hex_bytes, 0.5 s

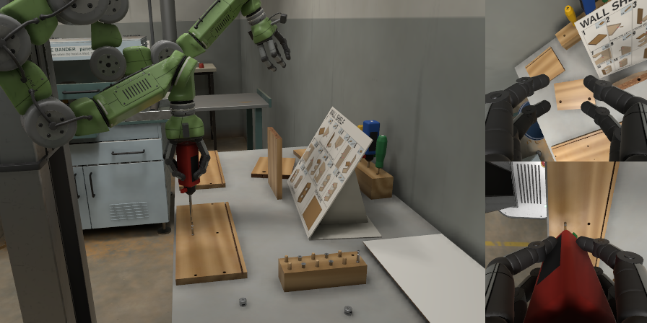R -145 365 1032, 2 100 -2, 98 -1 20, 20, tips 20 -17 144, 18 19 145, -18 17 145, -18 -16 144. L 120 140 1471, 47 87 15, -35 34 -88, 40, tips 18 28 147, 18 -28 147, -18 -27 147, -18 28 147. Base. Camera 553, -1 31 95, 100 3 0

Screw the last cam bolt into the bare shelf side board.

7F0A1177188B5C9864F4E800800800800800800800800800800800800800800800800800800AFB800800800800800800800800800800800800800800800
